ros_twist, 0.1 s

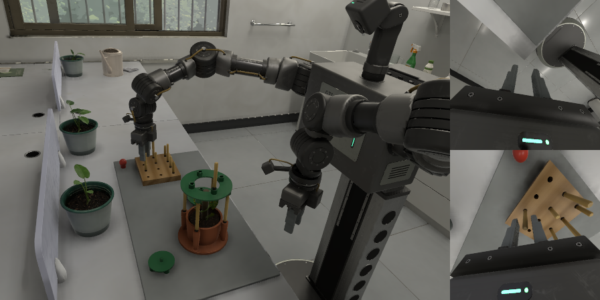R 626 -436 104, 0 0 -100, -64 -77 0, 26. L 391 200 247, 0 0 -100, -87 -50 0, 30. Base. Camera 814 666 773, -38 -78 -49, -92 39 8

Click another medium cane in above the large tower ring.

right_twist: {linear: {x: 0.000, y: 0.000, z: 0.000}, angular: {x: 0.00, y: 0.00, z: 0.00}}
right_gripper: {position: 0.026}
left_twist: {linear: {x: 0.000, y: 0.000, z: 0.000}, angular: {x: 0.00, y: 0.00, z: 0.00}}
left_gripper: {position: 0.030}
cmd_vel: {linear: {x: 0.000, y: 0.000}, angular: {z: 0.00}}
